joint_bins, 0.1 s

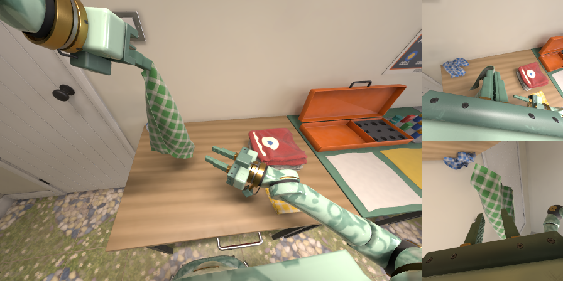R joints 9 41 -35 135 37 -22 -170, 410 -52 996, 61 79 -4, -79 61 2, 33. L joints 101 38 -55 125 104 -109 -91, 481 84 1239, 69 -38 -61, -48 -87 0, 2. Torso joints 312. Base. Head -8 48. Camera 154 -11 1346, 66 -9 -74, -14 -99 0

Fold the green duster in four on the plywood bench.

128 128 128 128 128 128 128 77 128 128 128 128 128 128 128 0 128 128 128 128 128 128
